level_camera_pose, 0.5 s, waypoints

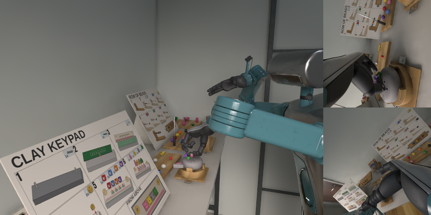R 256 96 1011, -55 12 -83, -75 39 54, 96, tips 15 -12 123, 21 106 124, 4 106 125. L 103 340 866, -41 86 -32, 70 7 -71, 11, tips 17 -29 106, 17 -65 108, 6 -44 72. Camera 408, 0 18 98, 100 0 0
R564524503445512417425539554096t500500500i500500500m500500500 L526585467459586468570507429011t500500500i500500500m500500500

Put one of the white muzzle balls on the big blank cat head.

R564524503445511417425538554096 L525581467459586469569507428011m500500502
